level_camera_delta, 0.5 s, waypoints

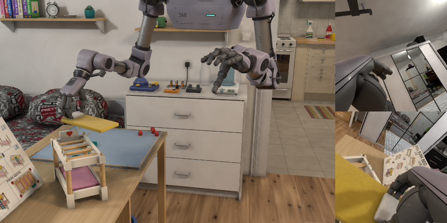R -359 410 1370, 1 100 -1, -55 0 -84, 50, tips 14 14 124, 23 79 125, 5 79 125, -12 42 56, -28 40 51. L 125 202 1047, -63 54 -56, 27 83 50, 96, tips 15 12 123, 26 -105 124, 5 -106 125, -16 -106 122, -40 -102 103. Base. Camera 679, 0 28 96, 100 0 0

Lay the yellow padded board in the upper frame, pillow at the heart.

R490501471501545500486t505541488i498479496m500478494r500500500l500499500 L500500500500500500500 B500500500
